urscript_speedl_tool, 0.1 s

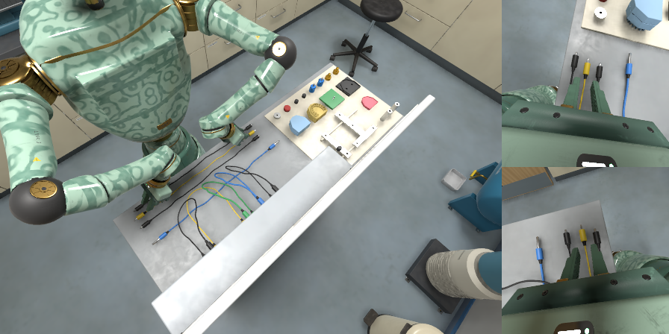R -316 809 227, -44 81 -39, -67 0 74, 22. L 2 807 515, 46 80 39, 65 0 -76, 21. Base. Camera 855, 4 91 42, 100 -4 0

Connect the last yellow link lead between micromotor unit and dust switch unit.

speedl(in_tool([0.030, -0.004, 0.046, 0.04, 0.28, -0.02]), a=5) # right
rq_move(205) # right
speedl(in_tool([0.026, 0.002, 0.056, 0.01, 0.22, -0.05]), a=5) # left
rq_move(205) # left
set_base([0.000, 0.000, 0.00])
